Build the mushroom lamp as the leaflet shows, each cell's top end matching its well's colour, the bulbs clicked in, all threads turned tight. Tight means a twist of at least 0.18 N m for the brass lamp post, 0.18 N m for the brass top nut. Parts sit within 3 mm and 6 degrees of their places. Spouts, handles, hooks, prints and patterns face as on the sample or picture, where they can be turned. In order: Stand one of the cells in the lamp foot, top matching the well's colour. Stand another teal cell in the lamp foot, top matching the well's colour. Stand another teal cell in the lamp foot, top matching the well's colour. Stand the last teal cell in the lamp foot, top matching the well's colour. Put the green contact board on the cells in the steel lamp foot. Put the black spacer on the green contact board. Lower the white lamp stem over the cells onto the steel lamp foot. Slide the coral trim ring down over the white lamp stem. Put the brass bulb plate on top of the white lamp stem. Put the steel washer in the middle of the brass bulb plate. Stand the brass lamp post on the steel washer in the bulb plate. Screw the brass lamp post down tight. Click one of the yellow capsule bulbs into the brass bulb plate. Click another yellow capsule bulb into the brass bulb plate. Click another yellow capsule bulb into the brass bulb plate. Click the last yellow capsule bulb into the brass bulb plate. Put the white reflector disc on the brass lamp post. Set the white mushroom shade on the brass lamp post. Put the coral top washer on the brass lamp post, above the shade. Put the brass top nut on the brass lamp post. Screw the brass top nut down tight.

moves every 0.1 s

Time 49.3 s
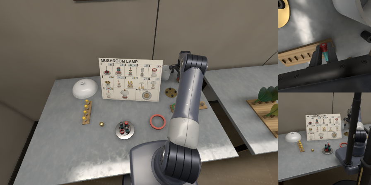C552 R583679427511599504465500594017e556582352 E493553

R497476492501496498500
R493474486502492497500
R490476477502487496500
R487480472502483495500
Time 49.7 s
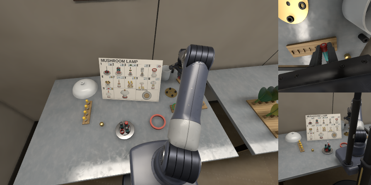C552 R580669419515598509451499587017e553568346 E493553

R487485471502483494500
R487488472502483493500
R487489473502483493500
R487490474502483493500
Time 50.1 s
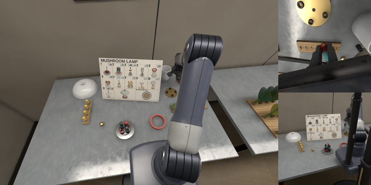C552 R574664408522596517430503572017e548553337 E493553

R487490475502483493500
R486490476501484492500
R485491476501483492500
R484491477500483492500
